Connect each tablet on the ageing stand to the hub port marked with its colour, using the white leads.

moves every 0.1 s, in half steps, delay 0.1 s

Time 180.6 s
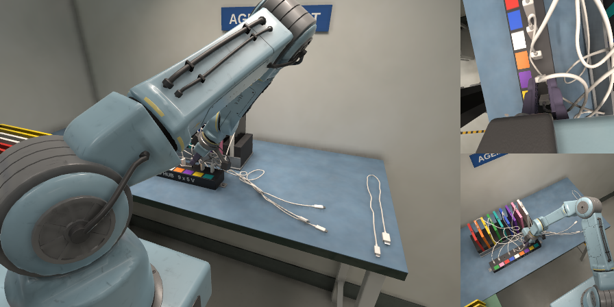C527 R463601439447582522539500592014e515502375

R499506499
R499512499
R499518499
R499520499
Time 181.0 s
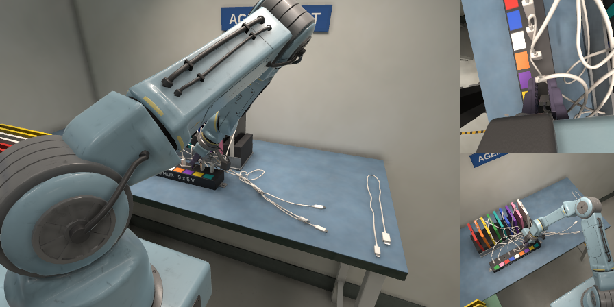C527 R463601439448582523539498592014e515502375

R498520496
hold
hold
R496508496
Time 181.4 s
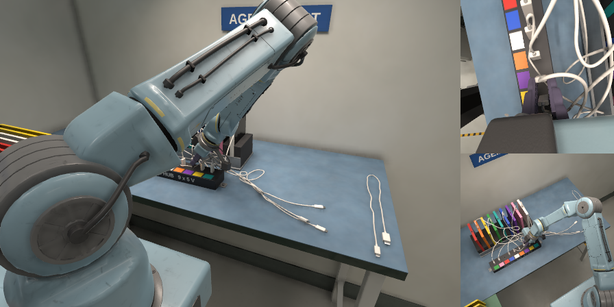C527 R463601439447581524539498592014e516503375

R497498495
R498498493
R503498494
R503506497
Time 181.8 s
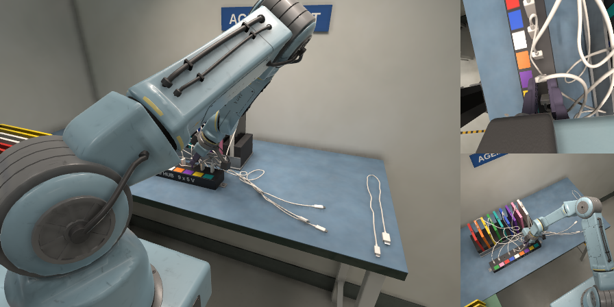C527 R463601438447582522539500592014e515501375

R501514499
R501518499
R500522497
R504520498
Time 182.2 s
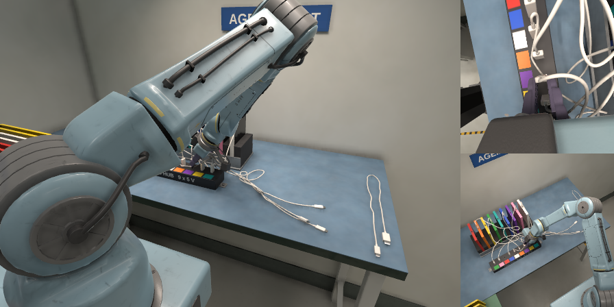C527 R462601438447581523538499592015e516503375

hold
hold
R504508498
R503498500
